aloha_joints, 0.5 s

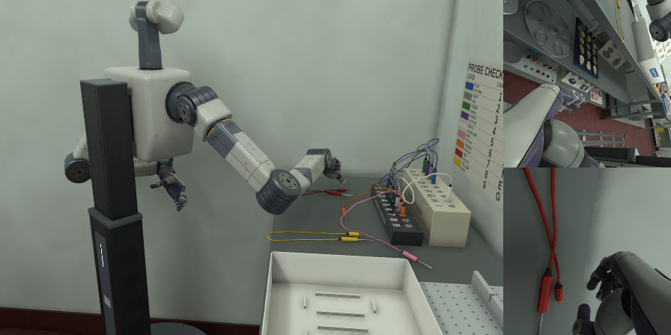R joints 12 52 -20 103 45 -31 -58, 616 -351 49, 74 -35 -57, 42 91 -1, 11, tips 18 28 106, 18 65 108, 6 43 74, -10 41 66, -22 39 60. L joints -35 16 -11 125 79 -93 18, 98 27 15, -83 -56 -3, -51 73 46, 96, tips 15 12 123, 21 -106 124, 4 -106 125, -13 -107 122, -28 -104 102. Torso joints 770. Base. Camera -656 -1246 591, 64 70 -31, 74 -67 1
[-0.603, 0.282, -0.200, 2.178, 1.373, -1.618, 0.309, 1.00, 0.015, 0.012, 0.123, 0.021, -0.106, 0.124, 0.004, -0.106, 0.125, -0.013, -0.107, 0.122, -0.028, -0.104, 0.102, 0.212, 0.914, -0.357, 1.795, 0.779, -0.547, -1.013, 0.11, 0.018, 0.028, 0.106, 0.018, 0.065, 0.108, 0.006, 0.043, 0.074, -0.010, 0.041, 0.066, -0.022, 0.039, 0.060, 0.770, 0.000, 0.000, 0.000]

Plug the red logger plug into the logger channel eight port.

[-0.603, 0.282, -0.200, 2.178, 1.373, -1.619, 0.309, 1.00, 0.015, 0.012, 0.123, 0.021, -0.106, 0.124, 0.004, -0.106, 0.125, -0.013, -0.107, 0.122, -0.028, -0.104, 0.102, 0.243, 0.893, -0.397, 1.713, 0.812, -0.491, -1.058, 0.11, 0.018, 0.029, 0.106, 0.018, 0.065, 0.108, 0.006, 0.044, 0.074, -0.010, 0.040, 0.066, -0.021, 0.039, 0.060, 0.770, 0.000, 0.000, 0.000]
